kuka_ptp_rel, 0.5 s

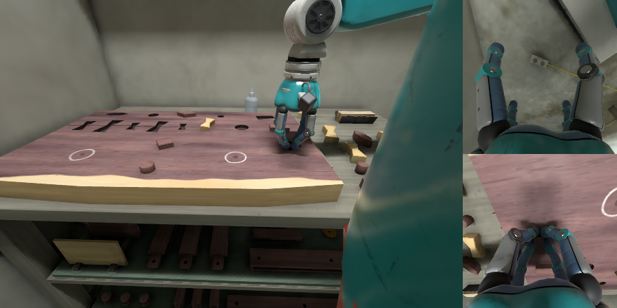R joints -15 91 0 134 80 -78 57, 255 -435 859, -1 -1 -100, 96 -28 -1, 11, tips 0 -11 124, 10 0 123, 0 13 124, -15 0 124. L joints -11 32 -55 56 -162 23 -49, 44 375 378, 0 0 -100, 0 -100 0, 126, tips 0 73 123, 73 0 123, 0 -73 123, -73 0 123. Torso joints 423. Base. Head -52 30. Camera 132 -71 1039, 53 -68 -50, -79 -61 0

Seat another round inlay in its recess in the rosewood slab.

R: PTP_REL {A1 -13.50, A2 -0.25, A3 18.42, A4 -1.18, A5 5.05, A6 -2.99, A7 -5.56}
R: GRIP(0.0)
R: SET_index({index_x -1.3, index_y 0.0, index_z -1.0})
R: SET_ring({ring_x 1.0, ring_y 0.0, ring_z -0.5})
L: PTP_REL {A1 -0.06, A2 0.01, A3 0.07, A4 0.12, A5 -0.13, A6 0.10, A7 0.06}
